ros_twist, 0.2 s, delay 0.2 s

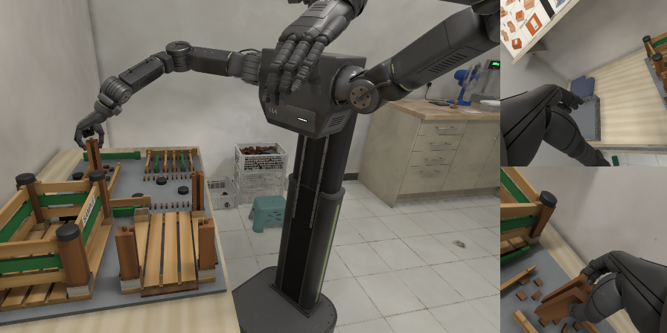R 565 -450 199, 0 -1 -100, 94 -33 0, 29, tips 12 17 105, 20 59 105, 5 59 105, -8 33 50, -18 34 45. L 490 287 500, 0 0 -100, -100 0 0, 81, tips 13 10 103, 18 -89 104, 3 -90 105, -11 -90 102, -24 -88 86. Base. Camera 813 531 570, -65 -64 -42, -72 69 7

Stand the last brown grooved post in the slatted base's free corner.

right_twist: {linear: {x: -0.024, y: 0.127, z: 0.010}, angular: {x: 0.01, y: 0.02, z: 0.70}}
right_gripper: {position: 0.014}
right_thumb: {thumb_x: 0.000, thumb_y: 0.000, thumb_z: 0.000}
right_index: {index_x: 0.000, index_y: 0.000, index_z: 0.000}
right_middle: {middle_x: 0.000, middle_y: 0.000, middle_z: 0.000}
right_ring: {ring_x: 0.000, ring_y: 0.000, ring_z: 0.000}
right_little: {little_x: -0.002, little_y: 0.005, little_z: -0.003}
left_twist: {linear: {x: 0.000, y: 0.000, z: 0.000}, angular: {x: 0.00, y: 0.00, z: 0.00}}
left_gripper: {position: 0.081}
left_thumb: {thumb_x: 0.000, thumb_y: 0.000, thumb_z: 0.000}
left_index: {index_x: 0.000, index_y: 0.000, index_z: 0.000}
left_middle: {middle_x: 0.000, middle_y: 0.000, middle_z: 0.000}
left_ring: {ring_x: 0.000, ring_y: 0.000, ring_z: 0.000}
left_little: {little_x: 0.000, little_y: 0.000, little_z: 0.000}
cmd_vel: {linear: {x: 0.000, y: 0.000}, angular: {z: 0.00}}
